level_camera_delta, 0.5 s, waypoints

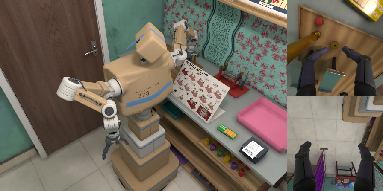R -168 1116 733, 0 100 0, 80 0 60, 126, tips 0 -74 146, 0 74 147. L 379 1290 1735, 0 100 0, -51 0 -86, 38, tips 0 28 146, 0 -27 146. Base. Camera 1345, -1 69 72, 100 2 0

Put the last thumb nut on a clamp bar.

R500500500500500500500 L501528499500500500500t500500500i500500500 B500500500
